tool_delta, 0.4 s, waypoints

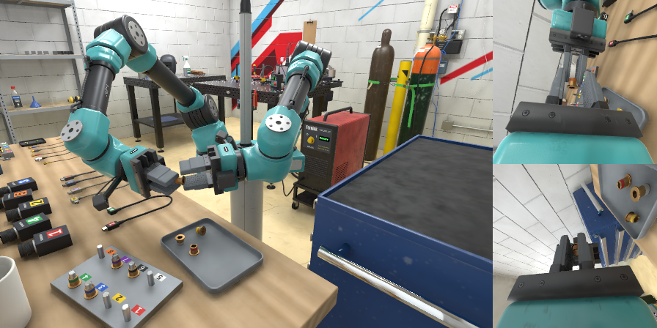R -156 244 515, 85 12 -51, 2 97 26, 13. L -124 238 540, -97 9 -24, 3 96 26, 31. Camera 1250, 0 37 93, 100 0 0

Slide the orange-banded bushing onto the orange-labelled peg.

R514502489489493483487 L490503477488491497495
